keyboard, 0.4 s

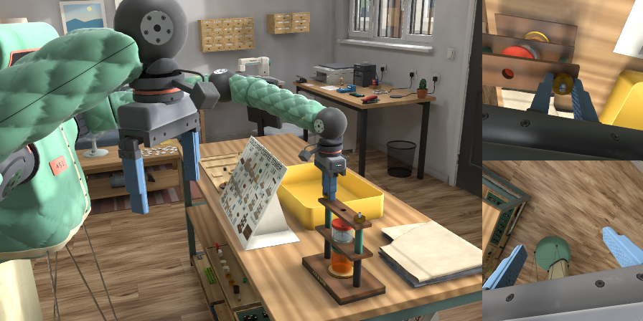R -110 223 564, 0 100 0, -45 0 -89, 110. L 228 510 1178, 0 100 0, -24 0 97, 27. Base. Camera 742, -1 32 95, 100 5 0

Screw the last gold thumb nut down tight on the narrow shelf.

L> e45 x10
